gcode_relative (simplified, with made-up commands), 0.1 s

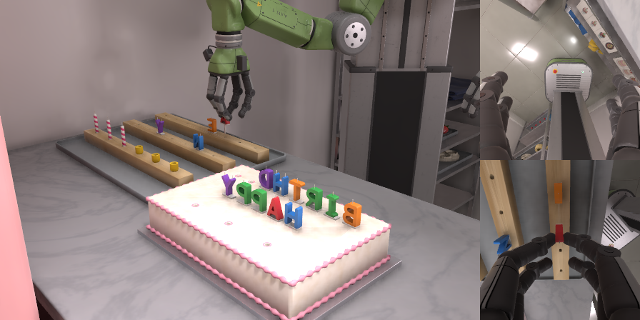R 190 -453 101, 0 0 -100, -69 73 0, 5, tips 18 -11 147, 18 10 147, -18 19 147, -18 -19 147. L 378 87 159, 0 0 -100, 0 -100 0, 126, tips 18 74 147, 18 -74 147, -18 -74 147, -18 74 147. Base. Camera 1308 -376 414, -93 -5 -36, -4 100 -1

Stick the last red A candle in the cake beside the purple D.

T1 G91 G1 X8.9 Y-3.4 Z15.7 A0.0 B0.0 C0.0 S0.0
